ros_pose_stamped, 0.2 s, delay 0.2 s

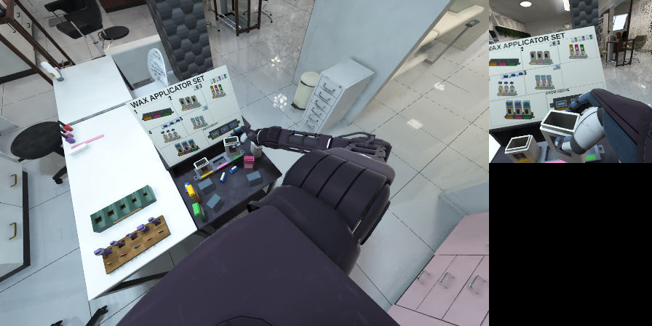R 435 -307 216, 41 64 -65, 84 -54 0, 34, tips 13 13 104, 20 59 105, 5 59 105, -8 35 48, -18 35 44. Base. Head -44 61. Camera 98 -49 783, 35 -33 -88, -69 -72 0
pose: {position: {x: 0.4349, y: -0.3067, z: 0.2162}, orientation: {x: -0.797, y: -0.436, z: -0.366, w: 0.202}}
gripper: {position: 0.0341}
thumb: {thumb_x: 0.0126, thumb_y: 0.0127, thumb_z: 0.1044}
index: {index_x: 0.0196, index_y: 0.0595, index_z: 0.1052}
middle: {middle_x: 0.0050, middle_y: 0.0594, middle_z: 0.1053}
ring: {ring_x: -0.0083, ring_y: 0.0351, ring_z: 0.0482}
little: {little_x: -0.0182, little_y: 0.0347, little_z: 0.0437}
base: {forward: 0.0000, left: 0.0000, turn_left: 0.000}
head: {pan: -0.766, tilt: 1.063}

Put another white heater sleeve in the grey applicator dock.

pose: {position: {x: 0.4697, y: -0.2796, z: 0.2000}, orientation: {x: -0.742, y: -0.523, z: -0.342, w: 0.243}}
gripper: {position: 0.0195}
thumb: {thumb_x: 0.0132, thumb_y: 0.0210, thumb_z: 0.1036}
index: {index_x: 0.0192, index_y: 0.0554, index_z: 0.1044}
middle: {middle_x: 0.0052, middle_y: 0.0551, middle_z: 0.1042}
ring: {ring_x: -0.0084, ring_y: 0.0348, ring_z: 0.0483}
little: {little_x: -0.0179, little_y: 0.0347, little_z: 0.0436}
base: {forward: -0.0002, left: -0.0002, turn_left: 0.000}
